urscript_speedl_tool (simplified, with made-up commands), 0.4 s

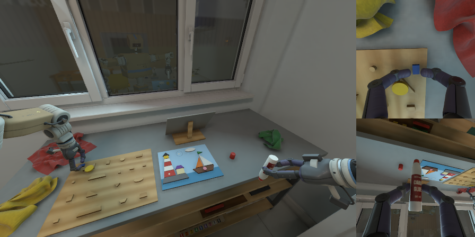R 313 351 257, -34 71 62, -88 0 -48, 19, tips 0 -18 146, 0 18 146. L -500 531 398, 0 100 0, -30 0 95, 18, tips 0 18 130, 0 -17 130. Base. Head 14 31. Camera 544, 0 52 85, 100 0 0

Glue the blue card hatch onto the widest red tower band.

right: speedl(in_tool([0.000, 0.000, 0.000, 0.00, 0.00, 0.00]), a=5)
right: rq_move(248)
right: set_thumb([0.000, 0.000, 0.000])
right: set_index([0.000, 0.000, 0.000])
left: speedl(in_tool([-0.002, 0.000, 0.009, 0.00, 0.00, 0.00]), a=5)
left: rq_move(231)
left: set_thumb([0.000, -0.011, -0.001])
left: set_index([0.000, 0.013, 0.000])
set_base([0.000, 0.000, 0.000])
set_head([0.00, 0.00])
